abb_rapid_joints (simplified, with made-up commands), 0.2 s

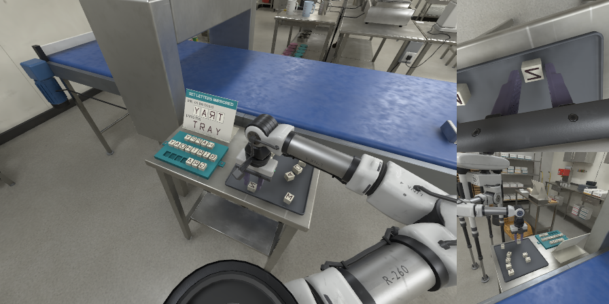R joints 74 94 -90 127 -87 88 -100, 618 -66 36, 0 0 -100, 45 89 1, 33. Torso joints 606. Base. Head 2 46. Camera 251 2 559, 70 2 -72, 3 -100 0
MoveAbsJ [73.9,93.6,-89.6,127.3,-86.9,87.8,-100.0], v10, fine, tool0;
g_MoveTo 32.7;
Set_torso [605.8];
Set_base [0.0,0.0,0.0];
Set_head [1.8,45.8];

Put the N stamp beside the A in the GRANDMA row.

MoveAbsJ [73.8,93.2,-90.6,127.3,-87.9,87.3,-99.9], v40, fine, tool0;
Set_base [-0.1,-0.2,0.0];
